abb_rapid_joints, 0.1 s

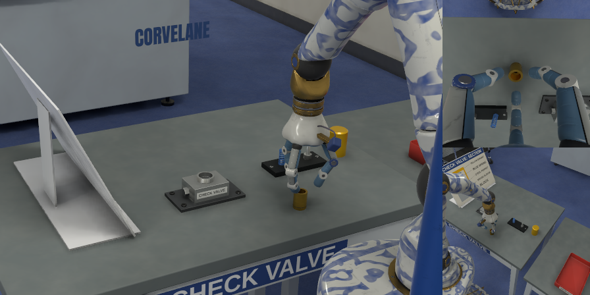R joints -21 17 -21 122 8 42 -66, 430 11 66, 0 -1 -100, 49 87 -1, 45, tips 0 -31 147, 27 15 147, -26 15 146. Torso joints 503. Base. Camera -631 808 738, 79 -45 -42, -49 -87 3
MoveAbsJ [-20.6,17.2,-20.9,122.5,8.5,41.5,-66.2], vmax, fine, tool0;
g_MoveTo 45.4;
Set_thumb [0.0,-30.8,146.6];
Set_index [26.8,15.3,146.7];
Set_middle [-26.4,15.2,146.4];
Set_torso [503.1];
Set_base [0.0,0.0,0.0];

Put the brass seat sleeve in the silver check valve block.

MoveAbsJ [-19.8,19.3,-20.3,122.3,9.5,39.8,-67.0], vmax, fine, tool0;
g_MoveTo 42.0;
Set_thumb [0.0,-27.8,146.6];
Set_index [23.8,14.3,146.7];
Set_middle [-24.4,14.2,146.4];
Set_base [0.2,0.0,0.0];
